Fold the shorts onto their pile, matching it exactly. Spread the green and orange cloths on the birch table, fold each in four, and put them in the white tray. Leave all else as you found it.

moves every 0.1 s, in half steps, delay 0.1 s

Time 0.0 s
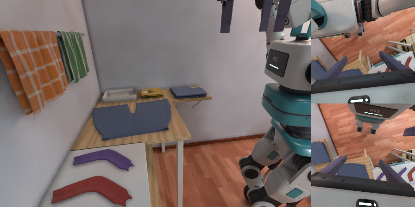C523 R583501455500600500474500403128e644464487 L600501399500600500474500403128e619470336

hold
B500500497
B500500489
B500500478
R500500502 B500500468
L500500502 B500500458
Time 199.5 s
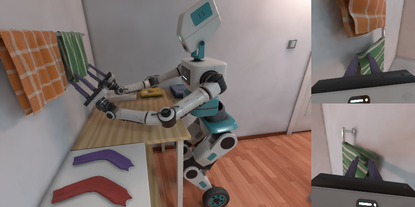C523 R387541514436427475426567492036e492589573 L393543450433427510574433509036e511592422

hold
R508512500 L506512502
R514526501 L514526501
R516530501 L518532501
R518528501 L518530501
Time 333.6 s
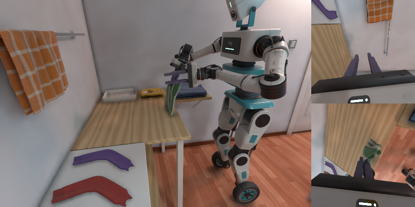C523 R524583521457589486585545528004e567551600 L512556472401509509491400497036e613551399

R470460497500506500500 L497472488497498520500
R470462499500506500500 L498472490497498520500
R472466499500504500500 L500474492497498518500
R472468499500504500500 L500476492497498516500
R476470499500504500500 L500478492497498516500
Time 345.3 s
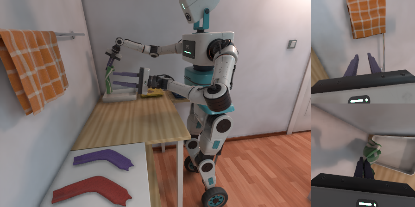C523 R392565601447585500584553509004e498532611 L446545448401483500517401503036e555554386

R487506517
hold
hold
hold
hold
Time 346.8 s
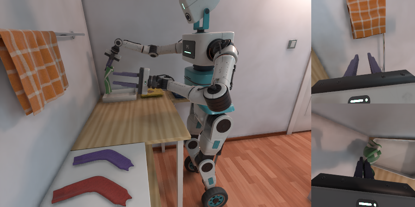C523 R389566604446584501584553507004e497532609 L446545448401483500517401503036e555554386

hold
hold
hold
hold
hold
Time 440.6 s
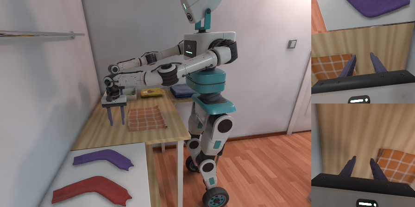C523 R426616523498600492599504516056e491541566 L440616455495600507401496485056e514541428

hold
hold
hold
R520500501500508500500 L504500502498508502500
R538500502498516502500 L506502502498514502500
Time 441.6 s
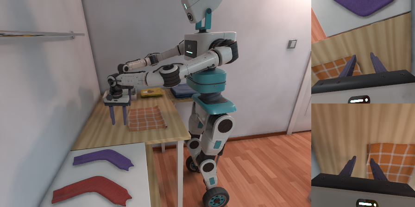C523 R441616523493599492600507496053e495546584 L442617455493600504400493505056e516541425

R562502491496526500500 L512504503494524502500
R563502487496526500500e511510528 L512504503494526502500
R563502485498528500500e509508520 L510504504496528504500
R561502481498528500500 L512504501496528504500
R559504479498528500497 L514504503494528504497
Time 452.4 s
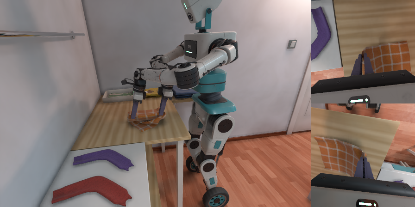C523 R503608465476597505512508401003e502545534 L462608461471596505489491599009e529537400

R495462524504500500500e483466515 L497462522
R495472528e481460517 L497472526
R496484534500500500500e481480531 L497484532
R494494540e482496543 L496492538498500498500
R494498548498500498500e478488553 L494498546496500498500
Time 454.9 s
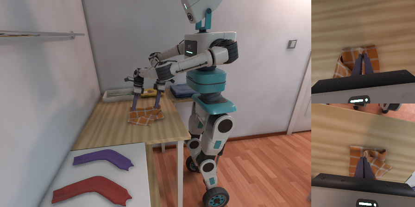C523 R496621517477597492512495401003e498546595 L455621512473596495489502599009e512542451

hold
hold
hold
R498502504 L499510514
R496504508 L497520526
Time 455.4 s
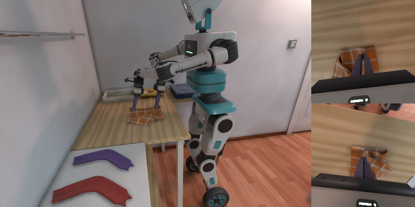C523 R496622518477597492512495401003e498547596 L455622513473596495489502599009e512543453

R498506510 L497524530
R500506508 L497520526
R500506504 L497516522
L499512516
hold
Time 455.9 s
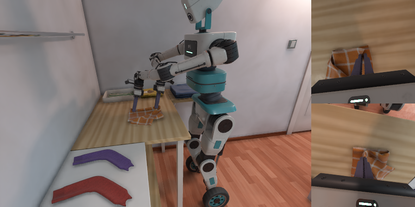C523 R496624520477597492512495401003e499547598 L454628520473596495489502599009e514546462

R500500500 L498500502500500500512
L498500504502500500500
L498500508504500502524
L498500510506500502500
L499502514508500502513
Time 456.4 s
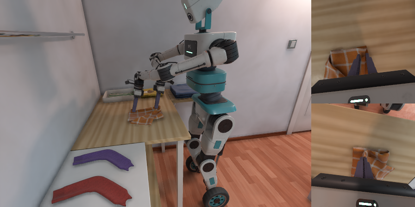C523 R496624520477597492512495401003e499547598 L454628522472596497489500599031e514546464

L499502518510500500500
L499500518510500500500
L497502518508500502500
L499502520508500502500
L499496520510500502500
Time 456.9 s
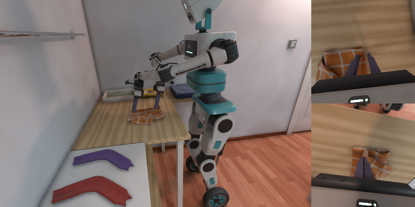C523 R496624520477597492512495401003e499547598 L453629527472596505489491599034e515548463

L499488514508500502506
L498480506
L500470498502500500500
L501460482500500500500
L503456472498500500500e486472467
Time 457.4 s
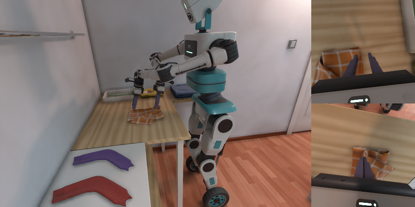C523 R496624520477597492512495401003e499547598 L453623529471595510489486598040e514547461

L503472480498500498500
L502492494498500498500
hold
hold
hold
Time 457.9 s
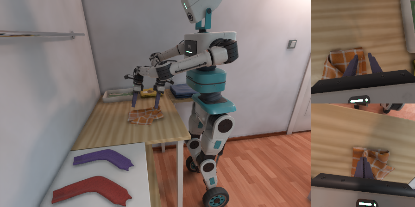C523 R496624520477597492512495401003e499547598 L454618525471595508488488599040e512543456

hold
L507496484500492498500
L512492465500482496500
L516490457500478494500
L520490455500476494500
L522492453500474494500
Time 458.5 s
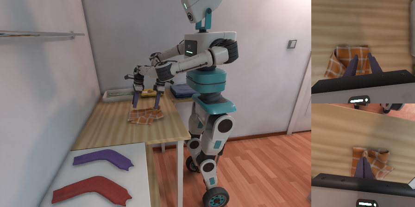C523 R496624520477597492512495401003e499547598 L457616518474596505475488596040e512542451

L522492451500472492500
L524494451500470492500
L526496451500470492500
L530500453502470490500
L530502455504468490500
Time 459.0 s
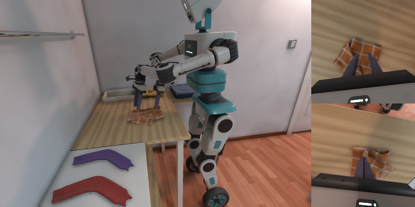C523 R496624520477597492512495401003e499547598 L463615504480598499449490585040e513542440

L532502456506466490500e508502458
L532504458506468490500
L532506460506468492500
L534508462506468490500
L532508462506470490500
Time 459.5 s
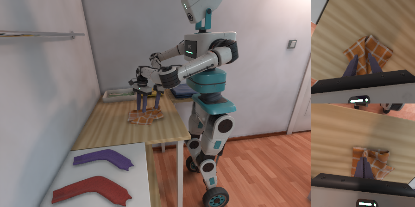C523 R496624520477597492512495401003e499547598 L473616493489599500424492564040e516544428

L530510465504470492500
L528512467504470492500
L527514471506472492500
L525522473506474494500
L523530475506476496500
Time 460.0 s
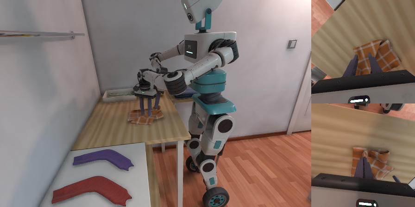C523 R496624520477597492512495401003e499547598 L481619484496600503408495540040e521548418

L521534479506478496500
L517532483504482498500
L510520490502490498500
hold
hold
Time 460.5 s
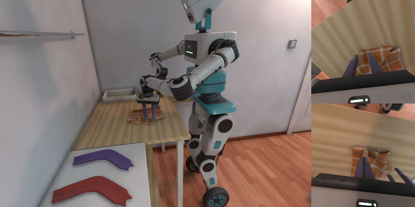C523 R496624520477597492512495401003e499547598 L485626479498600506403497525040e527553412

hold
hold
L500508502
L500516506
L502520504
L502520502
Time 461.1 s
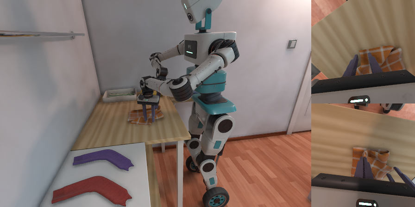C523 R496624520477597492512495401003e499547598 L485628480498600506403497525040e527554413

L500518500
L500516500
L500512500
L500506500
L500504500
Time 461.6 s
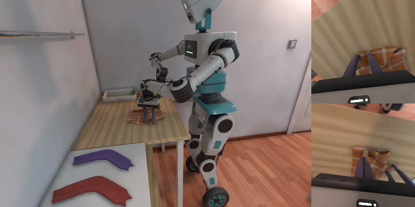C523 R496624520477597492512495401003e499547598 L485632480498600506403497525040e527556413

L500504500500500500494
L498504500
L496504502500500500488
L492502502
L492502502500500500482
L492502502
L492502502500500500477
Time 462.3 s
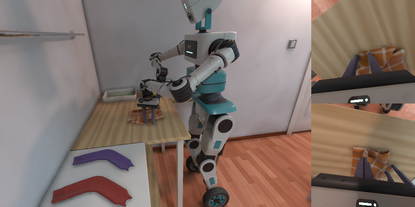C523 R496624520477597492512495401003e499547598 L484633480498600506403497525040e527556414

L494502500
L494502500500500500495
L494502500
L494502500500500500494
L492502502500500500494
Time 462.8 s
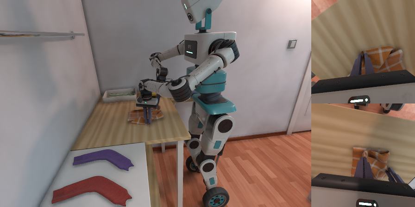C523 R496624520477597492512495401003e499547598 L482632481498600506403497525012e526556415

L492502502
L494502502
L494502500
hold
hold
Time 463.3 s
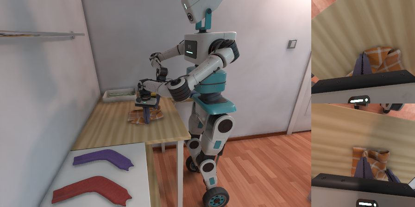C523 R496624520477597492512495401003e499547598 L481632481498600505403497525003e525556416

hold
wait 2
L498490500500502500500
L496478502498504502500
L494470504494506502500
L492468506494508502500
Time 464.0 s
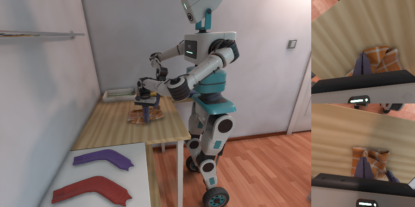C523 R496624520477597492512495401003e499547598 L480629481497600504404496527003e525554416

L490468506494510500500
L488466509494512500500
L485464513494516502500
L485464517496520502500e481470519
L481464519496522502500
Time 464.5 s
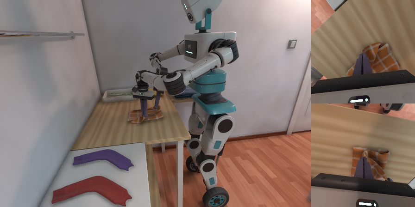C523 R496624520477597492512495401003e499547598 L477620484496600499408496539003e520549421

L477464521494522502500
L477470525494524502500
L477476525494526504500
L477482527494528504500
L475484529494530504500
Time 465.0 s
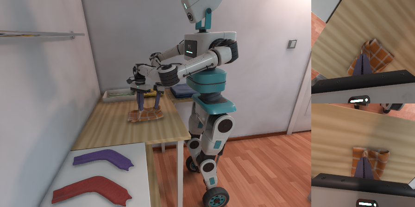C523 R496624520477597492512495401003e499547598 L471611491492600495420497560003e515542428

L473486531494530504500
L475488531494530504500
L475492531494530504500
L474496533494530506500
L476506533496528506500
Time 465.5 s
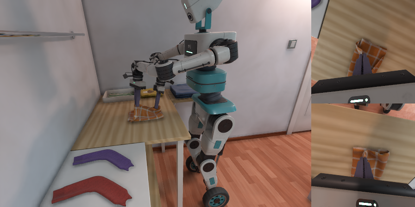C523 R496624520477597492512495401003e499547598 L463608499487599492441499581003e512538439

L478514533496528506500
L478522533496528506500
L478526533496526506500
L481526529496524504500
L483524525498520504500
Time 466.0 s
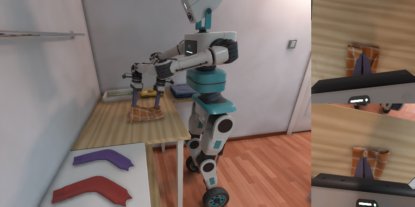C523 R496624520477597492512495401003e499547598 L457614508480598492464500593003e511539449

L485524523500518506500
L487526521500516506500
L489524515498514504500
L491520514498512502500
L494512508500506502500
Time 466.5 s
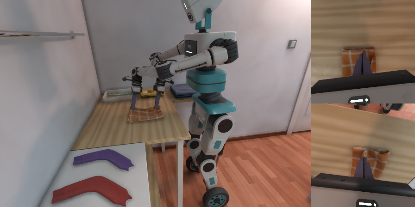C523 R496624520477597492512495401003e499547598 L454620514475597494480501598003e512542456

hold
hold
hold
hold
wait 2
R498506508 L496514510500506502500
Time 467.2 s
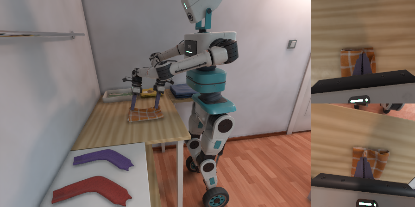C523 R496624520477597492512495401003e499547598 L453621514475597495481500598003e512543457

R499512518 L493526518500510502500
R499514520 L491524520500510502500
R499512518 L491516518500508502500
R499510512 L497514514
R498508508 L498510508
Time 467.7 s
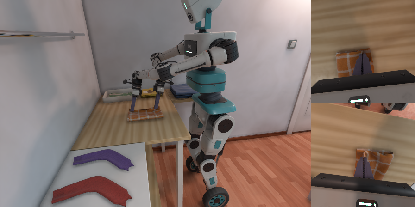C523 R495627524477597492512495401003e501547602 L451627519473596497488500599003e514545462

hold
R500500502500500498515 L498500500500500502515
R500500506502500500500 L498500504502500502500
R498502510504500500527 L498502510504500500527
R499502514506500500500 L499502514506500500500
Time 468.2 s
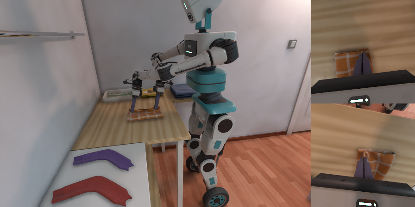C523 R495628526477597493512496401003e502547603 L451628520472596498488499599003e514546463

R499502516508500502529 L499500516508500502523
R499500518508500502500 L499502520510500502500
R497500520508500502500 L497502520510500502500
R497502522510500502500 L497502522508500502500
R497500520510500502500 L497502520508500502500
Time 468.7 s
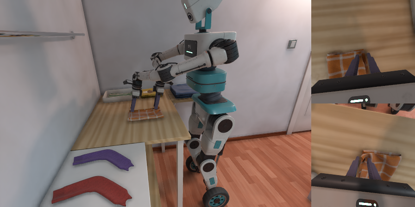C523 R495628531476597500512503401032e502547603 L450628525471596506488491599032e514547463

R497496520508500500500e496490498 L499500518510500500500
R497492520508500500500e494486500 L499494516508500500500
R499484518 L499484512504500502500e496488494
R501474512502502500500 L500472504
R498464508 L501462488
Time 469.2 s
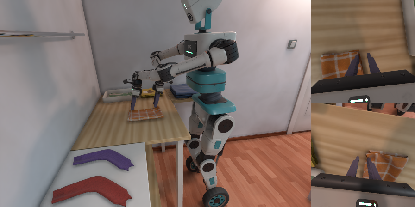C523 R494625536476597507512510401032e501544604 L450625530470595511488485598032e514547463

R498458504 L503456476498500498500
R500454502 L502452464496500498500
R500456502 L504454462494500498500
R500472500 L503474474
R500492500 L502492492
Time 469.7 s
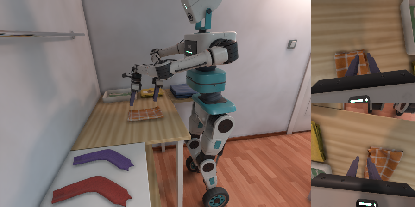C523 R494614537476597507511510401032e501539606 L451613522471595508488488599032e512541454

hold
hold
hold
Re506518502
Re514538505
Re518548505
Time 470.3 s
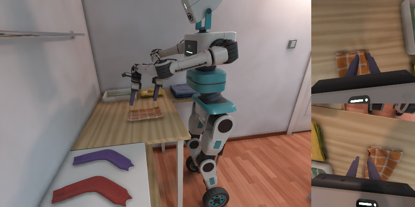C523 R494614537476597507512510401032e501540606 L451613521471595508488488599032e511540453

Re520550503
Re522550501
Re522546499
hold
hold
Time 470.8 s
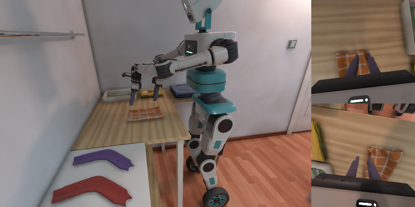C523 R494614537476597507511510401032e507553607 L451613521471595508488488599032e511540453

hold
hold
B495500500
B484500500
B472500500
B461500500
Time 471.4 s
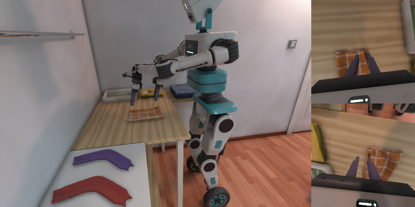C523 R496614537476597507511510401032e510554607 L453614522472596508488488599032e514540454

B452500500
B444500499
B440500499
B438500500
B438500500
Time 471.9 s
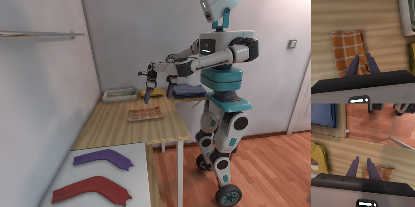C523 R524614542476597507511510401032e537554612 L481613527471595508488488599032e541540459

B441500500
B447500500
B455500500
B465500499
B476500499
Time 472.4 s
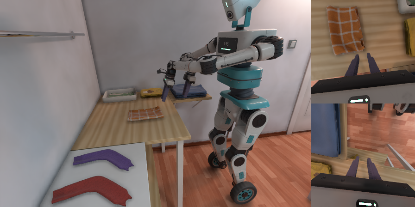C523 R555614547476597507511510401032e568554617 L512613532471595508488488599032e572540464

B489500500
hold
hold
hold
hold
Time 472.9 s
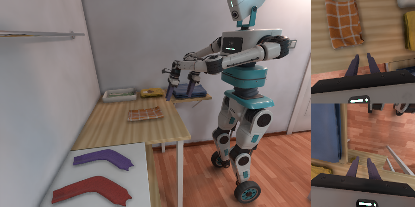C523 R561614548476597507511510401032e574554618 L518614533471595508488488599032e578540465

hold
hold
R498500496502492502503 L496500498504496500500
R498500494504484504505 L492500494506490500497
R496500492506480506500 L488500493508488500500
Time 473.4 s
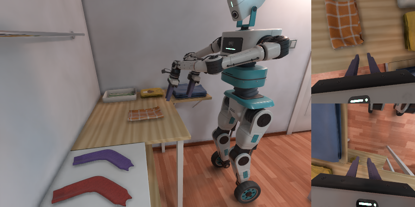C523 R561614548475597507514511402032e574554618 L518613533471595509487487598032e578540464

R496502492506478506508 L488500495510488500500
R496502490504478506500 L488500495510486500500
R496502490504476506500 L486500493510486500497
R495502488506474506500 L484500493510484500500
R493504488508474508505 L484502493510484500500
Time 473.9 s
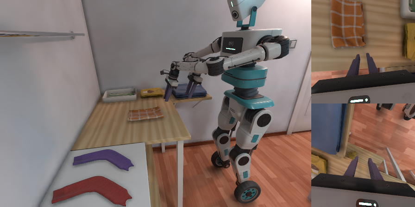C523 R560614546469595506533517407040e573553616 L514613531471595514475478594026e579542461

R491504488508474508500 L484502493512484499500
R493504486506472508500 L484500491512484499496
R493506486506470508500 L484500491512482501500
R493506486506470508505 L482502491512482501500
R491506484508470508500e492490492 L482502493514482499500
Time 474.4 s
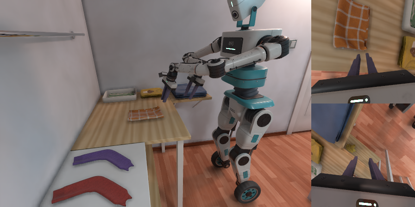C523 R558615542460592503555527421045e571553614 L510614528468593519460469586022e579544458

R491508484508468508500e492488492 L482502491514480499497
R491508484508468510500e494492494 L482502491514480499500
R491508484508468510505 L482502491514482499500
R491508482508468508500 L479500489514482499500
R491510480508468508500 L479502489512480499496
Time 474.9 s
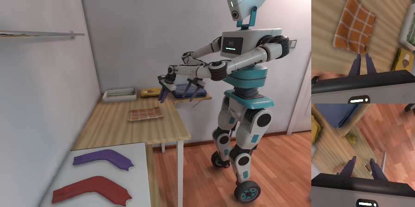C523 R555618538453588498573538444055e569550612 L504614526465590525445458572019e580547455

R489510480508466510500 L480502491514480499500
R489510484508468510505 L480502491514480499500
R487508485509478518500 L479502489514480501500
R485508485507486528503 L479504489514480501497
R485508485507490532500 L479506489514480499500
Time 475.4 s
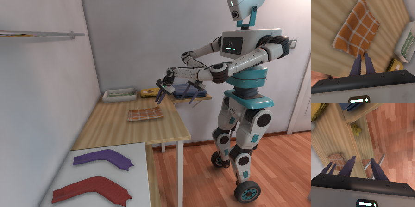C523 R552620533445583490581551470060e568550609 L499615523460587530432450554015e581549453

R483508485509492532500e492522454 L479504489512480499500
R483510485509492532500 L482504491512482499500
R483510485507492532505 L481508489514482499500
R485510485507492532500 L481508489514482499500
R485510485509494530500 L482506491512482499497
